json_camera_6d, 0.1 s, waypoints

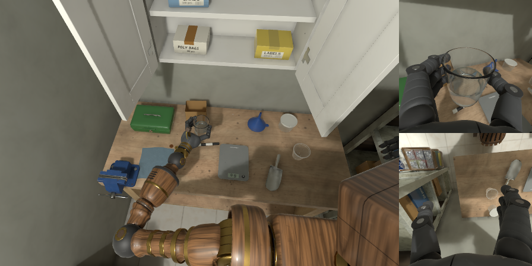R 742 70 751, 2 52 85, -99 -9 8, 126, tips 0 -75 145, 23 74 147, 0 74 147, -23 74 147. L 8 -42 1037, 45 -69 57, 89 38 -25, 65, tips 0 46 145, 23 -37 147, 0 -37 147, -23 -37 147. Camera 1145, -2 -52 -85
{"right": {"position": [0.742, 0.070, 0.751], "rotation": [-0.114, 0.850, -0.514, -0.993, -0.086, 0.078], "gripper": 0.126, "thumb": [0.000, -0.075, 0.145], "index": [0.023, 0.074, 0.147], "middle": [0.000, 0.074, 0.147], "ring": [-0.023, 0.074, 0.147]}, "left": {"position": [0.008, -0.042, 1.037], "rotation": [0.038, -0.619, -0.785, 0.890, 0.377, -0.255], "gripper": 0.065, "thumb": [0.000, 0.046, 0.145], "index": [0.023, -0.037, 0.147], "middle": [0.000, -0.037, 0.147], "ring": [-0.023, -0.037, 0.147]}}

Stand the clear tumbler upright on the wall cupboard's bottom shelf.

{"right": {"position": [0.742, 0.070, 0.751], "rotation": [-0.114, 0.850, -0.514, -0.993, -0.086, 0.078], "gripper": 0.126, "thumb": [0.000, -0.075, 0.145], "index": [0.023, 0.074, 0.147], "middle": [0.000, 0.074, 0.147], "ring": [-0.023, 0.074, 0.147]}, "left": {"position": [0.032, -0.096, 0.990], "rotation": [0.046, -0.616, -0.787, 0.861, 0.424, -0.282], "gripper": 0.051, "thumb": [0.000, 0.015, 0.139], "index": [0.023, -0.019, 0.144], "middle": [0.000, -0.019, 0.144], "ring": [-0.023, -0.019, 0.144]}}
